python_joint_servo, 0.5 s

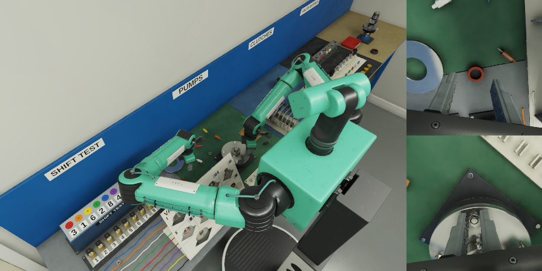R joints 84 41 -127 119 -117 58 -142, 418 -193 79, 0 0 -100, -76 65 0, 16. L joints 83 33 -109 101 -102 69 -38, 546 133 140, 0 0 -100, -94 34 0, 45. Torso joints 839. Base. Camera -68 572 1273, 48 -42 -77, -68 -73 -2
right.servo_j([1.470, 0.709, -2.217, 2.068, -2.036, 1.008, -2.476])
right.gripper.move(0.016)
left.servo_j([1.444, 0.576, -1.907, 1.765, -1.772, 1.198, -0.672])
left.gripper.move(0.045)
torso.move(0.839)
base.move(0.000, 0.000, 0.000)

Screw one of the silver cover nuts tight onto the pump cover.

right.servo_j([1.335, 0.770, -2.048, 2.066, -2.071, 1.117, -1.542])
right.gripper.move(0.000)
left.servo_j([1.447, 0.576, -1.905, 1.766, -1.769, 1.200, -0.672])
torso.move(0.837)
